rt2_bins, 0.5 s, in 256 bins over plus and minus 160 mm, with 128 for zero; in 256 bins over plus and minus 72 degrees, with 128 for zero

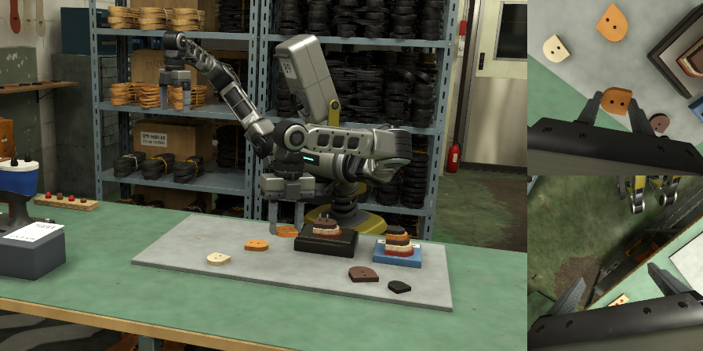R 356 -348 285, 0 0 -100, 0 100 0, 110. L 531 319 104, 0 0 -100, -87 49 0, 46. Base. Camera 1389 1110 512, -68 -69 -24, -72 70 4

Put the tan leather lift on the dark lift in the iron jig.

0 128 128 128 128 128 128 0 87 122 145 128 128 211 170 128 128 128
